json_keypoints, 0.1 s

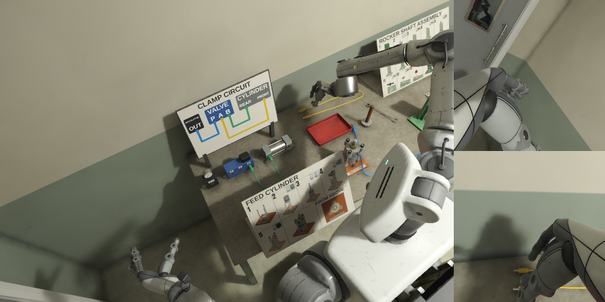R 686 -381 976, 27 38 -88, 81 -58 -1, 13, tips 16 30 122, 18 72 124, 7 47 80, -11 43 71. L 390 494 1231, 89 -32 -32, -34 -94 0, 104, tips 9 10 133, 25 -112 135, 6 -113 135, -11 -113 131. Base. Camera 28 326 1990, 55 -18 -82, -54 -83 -17
{"right": {"points": [653.8, -427.6, 1082.1, 672.2, -371.6, 976.2, 699.4, -391.1, 975.9], "thumb": [16.3, 30.0, 122.3], "index": [18.0, 72.0, 123.6], "middle": [6.6, 47.4, 80.5], "ring": [-10.7, 43.4, 71.0]}, "left": {"points": [283.2, 532.7, 1269.8, 369.3, 436.0, 1231.6, 411.0, 552.4, 1231.0], "thumb": [8.8, 9.9, 133.1], "index": [24.9, -112.5, 134.8], "middle": [6.5, -112.5, 135.3], "ring": [-11.4, -113.3, 131.3]}, "base": [0.0, 0.0, 0.000]}

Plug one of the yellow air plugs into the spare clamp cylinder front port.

{"right": {"points": [652.8, -451.4, 1033.1, 670.7, -395.2, 927.3, 698.5, -413.7, 927.5], "thumb": [16.5, 30.1, 122.3], "index": [18.0, 72.0, 123.5], "middle": [6.5, 47.6, 80.2], "ring": [-10.7, 43.1, 70.3]}, "left": {"points": [283.2, 532.9, 1269.8, 369.3, 436.2, 1231.7, 411.0, 552.7, 1231.1]}}
